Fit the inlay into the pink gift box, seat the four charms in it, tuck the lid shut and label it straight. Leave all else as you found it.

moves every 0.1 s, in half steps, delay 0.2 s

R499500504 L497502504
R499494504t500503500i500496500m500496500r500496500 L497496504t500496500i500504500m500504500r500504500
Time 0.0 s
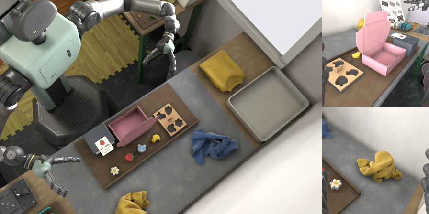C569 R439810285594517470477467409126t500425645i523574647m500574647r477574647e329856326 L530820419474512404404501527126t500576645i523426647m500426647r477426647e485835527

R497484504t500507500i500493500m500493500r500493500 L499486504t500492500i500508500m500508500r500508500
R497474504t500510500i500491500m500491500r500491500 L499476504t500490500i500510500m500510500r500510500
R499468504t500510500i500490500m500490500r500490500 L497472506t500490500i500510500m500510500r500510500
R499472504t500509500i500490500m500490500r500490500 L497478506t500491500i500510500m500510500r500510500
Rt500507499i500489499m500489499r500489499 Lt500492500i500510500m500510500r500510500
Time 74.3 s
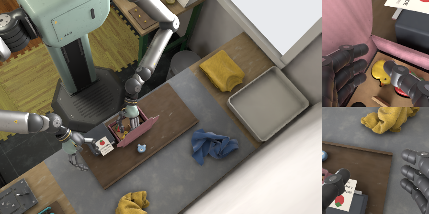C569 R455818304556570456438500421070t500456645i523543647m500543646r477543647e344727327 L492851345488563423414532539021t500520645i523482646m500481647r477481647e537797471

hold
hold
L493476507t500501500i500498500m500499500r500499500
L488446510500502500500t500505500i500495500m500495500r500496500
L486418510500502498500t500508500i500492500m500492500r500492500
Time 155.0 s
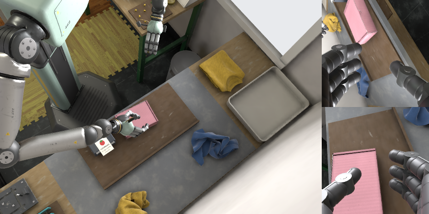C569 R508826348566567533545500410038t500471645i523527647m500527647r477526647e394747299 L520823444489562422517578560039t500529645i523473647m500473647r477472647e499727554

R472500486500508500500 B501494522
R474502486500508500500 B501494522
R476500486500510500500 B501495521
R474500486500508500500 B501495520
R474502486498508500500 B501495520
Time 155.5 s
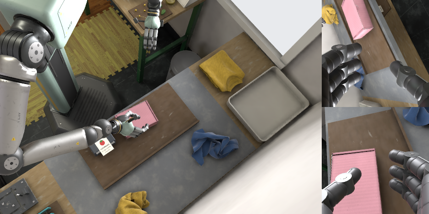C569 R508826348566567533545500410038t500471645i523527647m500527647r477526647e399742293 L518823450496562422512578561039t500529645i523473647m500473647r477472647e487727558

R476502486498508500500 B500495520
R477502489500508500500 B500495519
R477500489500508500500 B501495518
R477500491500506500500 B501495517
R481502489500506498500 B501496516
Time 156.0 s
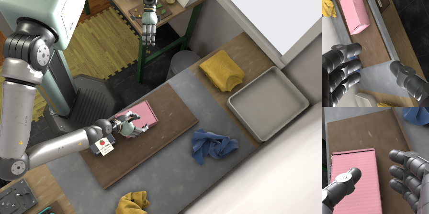C569 R508826348566568532544500410038t500471645i523527647m500527647r477526647e405737288 L516823456502562421507578562039t500529645i523473647m500473647r477472647e477727561

R481502489500506498500 B501496515
R481500493500506500500 B500497514
R483500493498506500500 B500497514
R483502493498504500500 B500497513
R484502496500504500500 B500497511
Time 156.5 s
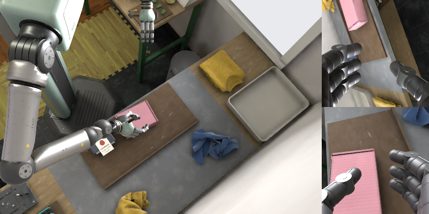C569 R508826347566567533544500410038t500471645i523527647m500527647r477526647e410733284 L514823459506562422504578562039t500529645i523473647m500473647r477472647e469727562

R487502494500504500500 B501497510
R487500494500504500500 B501497509
R489500494 B500498508
R488502498500502500500 B500498507
R490500501500504498500 B500499506
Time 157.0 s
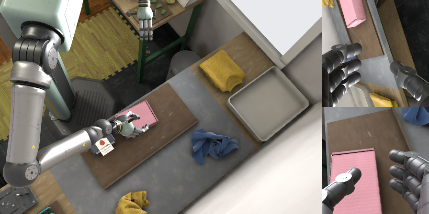C569 R508826347566568533544500410038t500471645i523527647m500527647r477526647e415730282 L513823462510562422501578562039t500529645i523473647m500473647r477472647e463727563

R492500499 B500499505
B500499504
R496500501 B500499503
hold
R496502501
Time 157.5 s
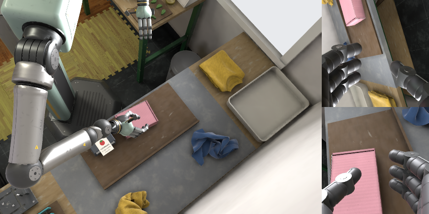C569 R507826347567567533544500410038t500471645i523527647m500527647r477526647e417729281 L512823464512562422499578562039t500529645i523473647m500473647r477472647e460727564

hold
hold
R491504493490484501500t500501500i500498500m500498500r500498500
R482508483478464501500t500504500i500494500m500495500r500495500
R477512474468444499500t500505500m500495500r500495500
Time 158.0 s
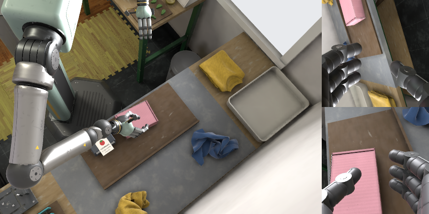C569 R507826347566567533544500410038t500471645i523527647m500527647r477526647e417729281 L512823464512562422499578562039t500529645i523473647m500473647r477472647e460727564

R472516468464430499500t500505500
R469516465466420495500t500503499i500498499m500498499
R469516463471416494500t500506499i500496499m500496499r500496499
R469518463475412490500t500501500i500500499m500499500r500499500
R469518463482412487500i500501500
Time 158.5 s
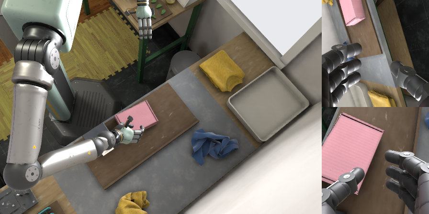C569 R501829340547577544584478450028t500476645i523521647m500522647r477521647e418721280 L512823464512562422499578562039t500529645i523473647m500473647r477472647e460727564

R469518465488414484500r500501500
R469518465495412481500m500501500r500501500
R469520465501412478500
R469522465507412477500
R468520467512416475500
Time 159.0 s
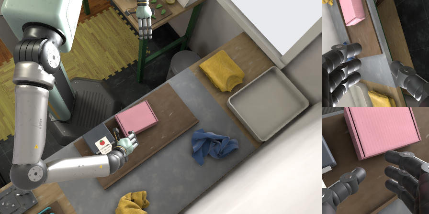C569 R492834329515580558587462530025t500478645i523521646m500520647r477520647e422725280 L512823464512562422499578562039t500529645i523473647m500473647r477472647e460727564

R470518471518422474500
R469518477522428475500e610544536
R468518481526434475500e625538547
R472514482526442477500e631540560
R477510493521460483500
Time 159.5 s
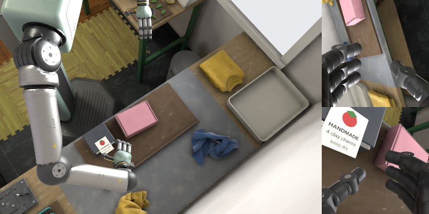C569 R484839319484571569534438571026t500477645i523521646m500521647r477521647e438736285 L512823464512562422499578562039t500529645i523473647m500473647r477472647e460727564

R480506499516472486500
R477506505516476490500e601530569
R481506503514476488500e599524571
R486504498512476486500e583518565
R482512497512478488500
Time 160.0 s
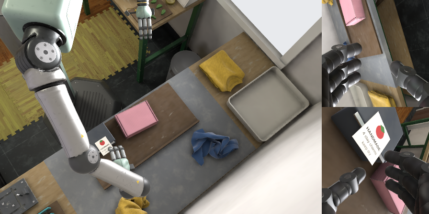C569 R479842314469560574497422562026t500477645i523521646m500521647r477521647e460742296 L512823464512562422499578562039t500529645i523473647m500473647r477472647e460727564

R479524495514478486500
R480524497514482488500
R483510504507490495500
R487502506
hold
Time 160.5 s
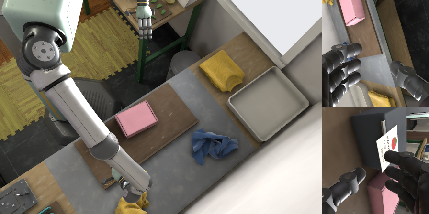C569 R478847310460554574475416548026t500477645i523521646m500521647r477521647e472747307 L512823464512562422499578562039t500529645i523473647m500473647r477472647e460727564

hold
hold
hold
R490496511
hold
hold
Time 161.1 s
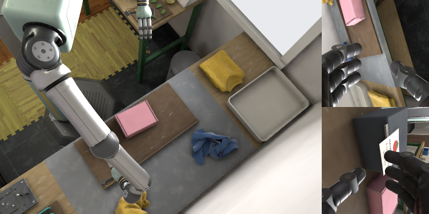C569 R477848310459554574474416547026t500477645i523521646m500521647r477521647e472747308 L512823464512562422499578562039t500529645i523473647m500473647r477472647e460727564

hold
R481502521
R469504534498504498500
R464500537
R467498534500502500500
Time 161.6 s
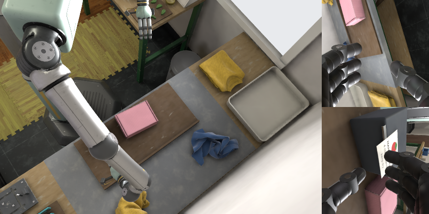C569 R475848313459554574474416547026t500477645i523521646m500521647r477521647e471747306 L512823464512562422499578562039t500529645i523473647m500473647r477472647e460727564

R478498527
hold
hold
hold
hold
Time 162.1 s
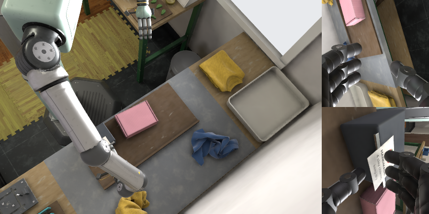C569 R472848316460554574474416547026t500477645i523521646m500521647r477521647e465745301 L511823464512562422499578562039t500529645i523473647m500473647r477472647e460727564

hold
R488496512t500503500i500497500m500497500r500497500
R488496512498500500500t500504500i500496500m500495500r500495500
R488496512t500504500i500496500m500495500r500495500
R488494512t500504500i500496500m500495500r500495500
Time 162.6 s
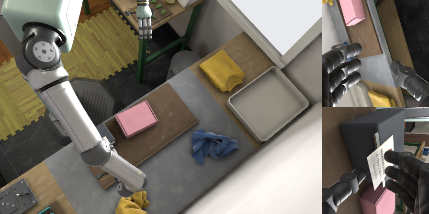C569 R472848317460554574474416548024t500479645i523520646m500520647r477520647e465745301 L512823464512562422499578562039t500529645i523473647m500473647r477472647e460727564

R490482511t500504500i500496500m500495500r500495500e517492507
R495468505t500504500i500496500m500495500r500495500e516478498
R498458498t500504500i500496500m500495500r500495500e522476501
R503450492t500504500i500496500m500495500r500495500
R508448487t500504500i500496500m500495500r500495500
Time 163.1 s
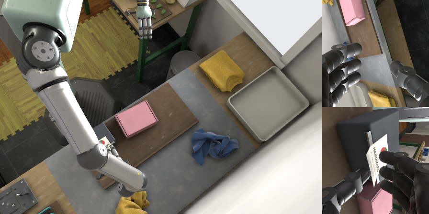C569 R472844316460555574474416548011t500484645i523514646m500512647r477512647e463740297 L512823464512562422499578562039t500529645i523473647m500473647r477472647e460727564

R510454487498504502500t500504500i500495500m500495500r500495500e536478513
R509456509494514501500t500504500i500495500m500495500r500495500e494468483
R508454529488524500500t500504500i500495500r500497500e444462457
R508458542484532500500t500504500i500496500
R512466556484542498500t500505500
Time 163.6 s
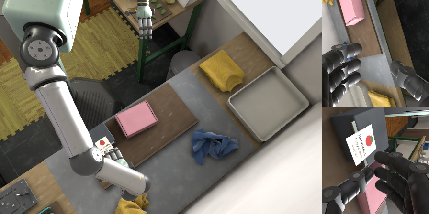C569 R477832312464557574476418551000t500489645i523508647m500506647r477506647e460728291 L512823464512562422499578562039t500529645i523473647m500473647r477472647e460727564

R516472569484552498500t500503498i500499499m500497498r500498499
R525478580484562498500t500503498i500499499m500496498 L499502504
R534486588486568496500
R545492592490570497500t500503499i500499500
R554500589492568497500
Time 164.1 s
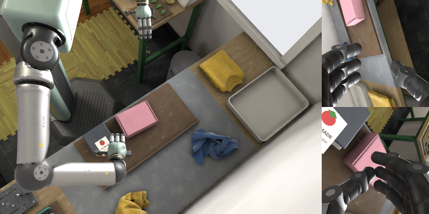C569 R484823330501570572505428570000t500492644i523504646m500506647r477503646e427718279 L511823464512562422499578562039t500529645i523473647m500473647r477472647e460727564

R560508588494568497500
R562512584497564495500
R565514582499562494500
R567518581499560492500
R567522579501558490500e581584528
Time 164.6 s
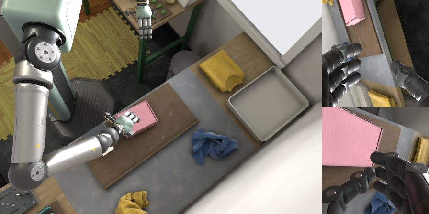C569 R501823353543573553545432558000t500492645i523503646m500506647r477503646e423718279 L512823464512562422499578562039t500529645i523473647m500473647r477472647e460727564

R569522579506558487500
R572524575506554485500
R570528575509552483500
R561526566509544483500
R547522553506534485500t500502499m500497499
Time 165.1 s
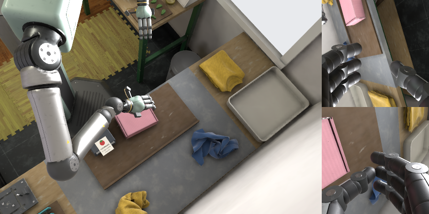C569 R522828372572565526560424525000t500492645i523503646m500506647r477503646e441742288 L512823464512562422499578562039t500529645i523473647m500473647r477472647e460727564

R527514536504522488500e533550551
Re517516521
hold
hold
hold
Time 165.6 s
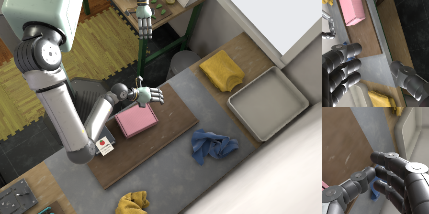C569 R531831380581557512557418508000t500492645i523503646m500506647r477503646e451761304 L512823464512562422499578562039t500529645i523473647m500473647r477472647e460727564

hold
R499502508
R499502510
R497500508
L498502502
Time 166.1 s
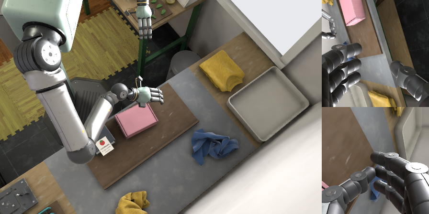C569 R531831381581557512557418508000t500492645i523503646m500506647r477503646e451762304 L512823464512562422499578562039t500529645i523473647m500473647r477472647e460727564

hold
hold
R482500485493488507500i500501500m500498499r500501500
R467500463486474516500t500496500i500507501m500504500r500507501
R452500440480460523500t500489500i500514501m500511500r500514501
R442502427480448529500t500486500i500515500r500514500
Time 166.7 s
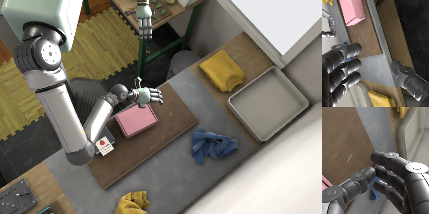C569 R529831378578561515559421515000t500491645i523503646m500506647r477503646e451760302 L512823464512562422499578562039t500529645i523473647m500473647r477472647e460727564

R434502413479440531500i500512500m500511499r500512500
R430504411483434530500
R430504413490432527500
R434504412495430523500m500502500r500502500
R436506412501430520500
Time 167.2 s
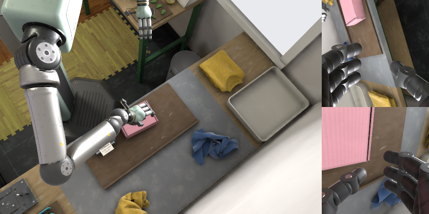C569 R513832357547581536556441558024t500478645i523520646m500519646r477520647e439733284 L512823464512562422499578562039t500529645i523473647m500473647r477472647e460727564

R438508414508430517500e512480498
R438512414514430512500e534494505
R439518416521430509500
R439524420527432508500
R438528426532436505500
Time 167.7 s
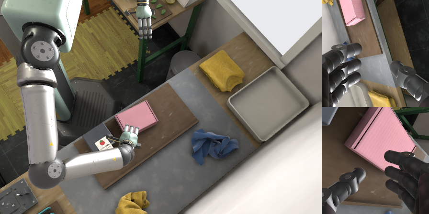C569 R495835333504581558517442580026t500477645i523521646m500520646r477521647e435722281 L512823464512562422499578562039t500529645i523473647m500473647r477472647e460727564

R446526438532446501500
R455524451530458500500
R457524459528466500500
R469530465523474497500
R479532475517480496500
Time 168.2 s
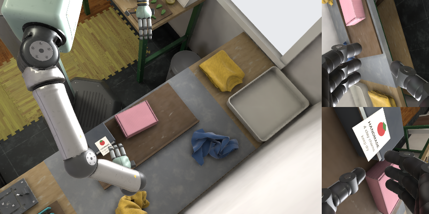C569 R480842315469561573482421559026t500477645i523521646m500520646r477521647e456731290 L512823464512562422499578562039t500529645i523473647m500473647r477472647e460727564

R485520492508486499500
R491504505502494500500
hold
hold
hold
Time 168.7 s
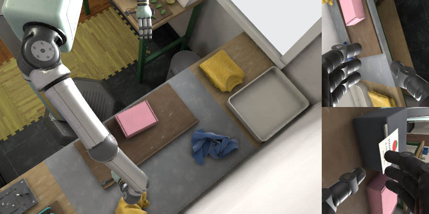C569 R477847309460554574474416547026t500477645i523521646m500520646r477521647e471743304 L512823464512562422499578562039t500529645i523473647m500473647r477472647e460727564

hold
R493498505
R493498503
hold
hold
R480500523
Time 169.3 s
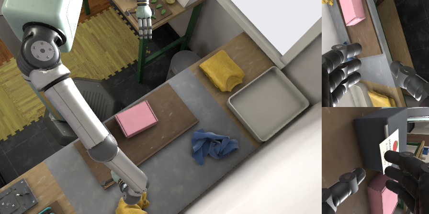C569 R477847309460554574474416547026t500477645i523521646m500520646r477521647e471744304 L512823464512562422499578562039t500529645i523473647m500473647r477472647e460727564

R468502540
R463502545
R468500540498502500500
R478498527
hold
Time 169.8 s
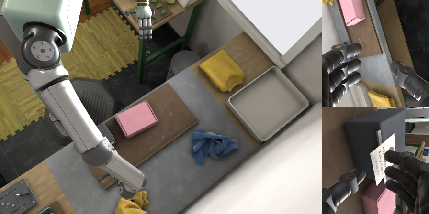C569 R472848316460554574474416548026t500477645i523521646m500520646r477521647e467741300 L512823464512562422499578562039t500529645i523473647m500473647r477472647e460727564

hold
hold
hold
Rt500501500i500499500m500499500r500498500
Rt500504500i500495500m500496500r500495500
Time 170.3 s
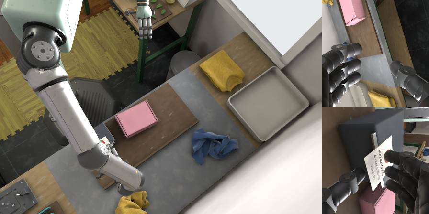C569 R471848317460555574474416548026t500477645i523521646m500520646r477521647e464740297 L512823464512562422499578562039t500529645i523473647m500473647r477472647e460727564

hold
Rt500504500i500495500m500496500r500495500
Rt500504500i500495500m500496500r500495500
Rt500504500i500495500m500496500r500495500
Rt500504500i500495500m500496500r500495500
Rt500504500i500495500m500496500r500495500
